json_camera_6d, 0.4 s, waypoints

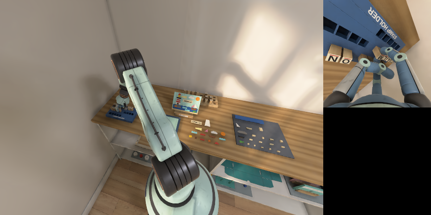R -321 9 927, -40 62 68, -91 -35 -22, 26, tips 0 28 102, 17 8 151, -14 7 150. Base. Head -73 46. Camera 728, 0 -70 -72
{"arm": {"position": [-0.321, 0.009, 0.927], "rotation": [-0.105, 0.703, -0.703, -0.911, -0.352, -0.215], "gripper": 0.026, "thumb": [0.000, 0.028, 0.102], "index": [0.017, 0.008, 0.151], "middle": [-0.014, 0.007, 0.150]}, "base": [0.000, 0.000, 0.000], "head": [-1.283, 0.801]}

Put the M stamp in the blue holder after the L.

{"arm": {"position": [-0.321, 0.012, 0.930], "rotation": [-0.106, 0.703, -0.703, -0.911, -0.352, -0.215], "gripper": 0.011, "thumb": [0.000, 0.028, 0.102], "index": [0.012, 0.007, 0.149], "middle": [-0.010, 0.006, 0.148]}, "base": [0.000, 0.000, 0.000], "head": [-1.281, 0.800]}
